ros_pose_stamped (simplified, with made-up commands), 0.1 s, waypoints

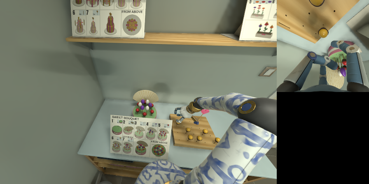R 545 -100 967, 28 20 -94, -19 97 15, 48, tips 0 28 103, 29 17 147, -29 17 147. Base. Camera 24 161 1628, 76 10 -64, 12 -99 0
pose: {position: {x: 0.5449, y: -0.0996, z: 0.9666}, orientation: {x: -0.083, y: 0.981, z: 0.092, w: 0.153}}
gripper: {position: 0.0479}
thumb: {thumb_x: 0.0000, thumb_y: 0.0282, thumb_z: 0.1026}
index: {index_x: 0.0293, index_y: 0.0169, index_z: 0.1470}
middle: {middle_x: -0.0291, middle_y: 0.0174, middle_z: 0.1471}
base: {forward: 0.0000, left: 0.0000, turn_left: 0.000}

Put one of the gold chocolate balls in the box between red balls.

pose: {position: {x: 0.5280, y: -0.1259, z: 0.9586}, orientation: {x: -0.069, y: 0.982, z: 0.088, w: 0.150}}
gripper: {position: 0.0485}
thumb: {thumb_x: 0.0000, thumb_y: 0.0286, thumb_z: 0.1029}
index: {index_x: 0.0299, index_y: 0.0174, index_z: 0.1468}
middle: {middle_x: -0.0289, middle_y: 0.0174, middle_z: 0.1472}
base: {forward: 0.0000, left: 0.0003, turn_left: 0.000}
